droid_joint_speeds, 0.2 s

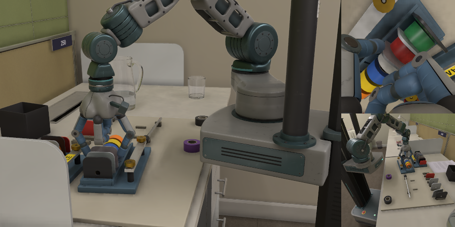R joints 59 -117 43 86 1 51 33, 392 237 86, 1 0 -100, 91 40 1, 65, tips 0 -41 158, -17 0 123, 0 43 158, 22 0 94. Torso joints 569. Base. Camera -241 1024 480, 47 -84 -29, -87 -48 -1

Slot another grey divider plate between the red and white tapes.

[0.00, 0.00, 0.00, 0.00, 0.00, 0.00, 0.00, 0.42, 0.000, -0.138, 0.003, 0.000, 0.000, 0.000, 0.000, 0.129, 0.017, 0.000, 0.000, 0.000, 0.000, 0.000, 0.000, 0.00]
